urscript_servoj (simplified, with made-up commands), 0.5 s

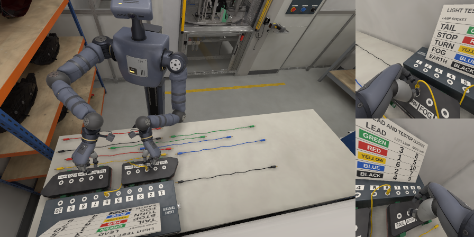R joints 88 12 -92 77 45 -75 87, 679 6 190, 15 8 -99, 97 -22 13, 7, tips 15 31 125, 15 62 126, 6 44 74, -10 40 66, -21 39 59. L joints 21 12 -23 113 -23 -98 102, 581 219 114, 59 -16 -80, -26 -97 0, 0, tips 14 -37 124, 16 -58 125, 7 -45 63, -11 -43 56, -22 -42 51. Torso joints 741. Base. Camera 836 398 908, -60 -11 -79, -26 96 6
right: servoj([1.5378, 0.2065, -1.6008, 1.3396, 0.7866, -1.3024, 1.5127])
right: rq_move(236)
right: set_thumb([0.015, 0.031, 0.125])
right: set_index([0.015, 0.062, 0.126])
right: set_middle([0.006, 0.044, 0.074])
right: set_ring([-0.010, 0.040, 0.066])
right: set_little([-0.021, 0.039, 0.059])
left: servoj([0.3629, 0.2096, -0.4055, 1.9645, -0.4100, -1.7113, 1.7737])
left: rq_move(255)
left: set_thumb([0.014, -0.037, 0.124])
left: set_index([0.016, -0.058, 0.125])
left: set_middle([0.007, -0.045, 0.063])
left: set_ring([-0.011, -0.043, 0.056])
left: set_little([-0.022, -0.042, 0.051])
set_torso([0.741])
set_base([0.000, 0.000, 0.0000])

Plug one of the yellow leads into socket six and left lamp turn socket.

right: servoj([1.5378, 0.2060, -1.6011, 1.3385, 0.7862, -1.3017, 1.5124])
right: set_index([0.015, 0.062, 0.125])
right: set_ring([-0.010, 0.040, 0.065])
left: servoj([0.3598, 0.1973, -0.4174, 1.9612, -0.4251, -1.7144, 1.7799])
left: set_thumb([0.015, -0.043, 0.122])
left: set_index([0.017, -0.051, 0.123])
left: set_little([-0.022, -0.042, 0.052])
set_base([0.000, 0.000, 0.0001])
